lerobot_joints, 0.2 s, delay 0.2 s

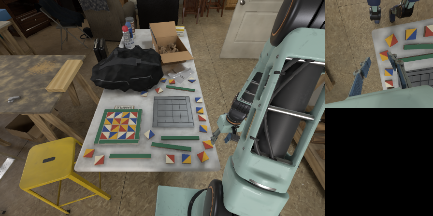R joints 14 32 -7 129 10 20 -39, 368 -122 127, -2 0 -100, -18 98 0, 61. Torso joints 407. Base. Camera -3 142 799, 64 6 -77, 9 -100 0
{"j1.pos": 13.5, "j2.pos": 32.4, "j3.pos": -6.7, "j4.pos": 129.4, "j5.pos": 9.9, "j6.pos": 19.6, "j7.pos": -38.9, "grip.pos": 44, "t1.pos": 407.4, "forward.pos": 0.0, "left.pos": 0.0, "turn_left.pos": 0.0}

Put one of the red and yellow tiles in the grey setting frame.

{"j1.pos": 11.4, "j2.pos": 46.3, "j3.pos": -2.9, "j4.pos": 123.1, "j5.pos": 10.8, "j6.pos": 11.2, "j7.pos": -38.5, "grip.pos": 44, "t1.pos": 407.5, "forward.pos": -0.1, "left.pos": 0.1, "turn_left.pos": 0.0}
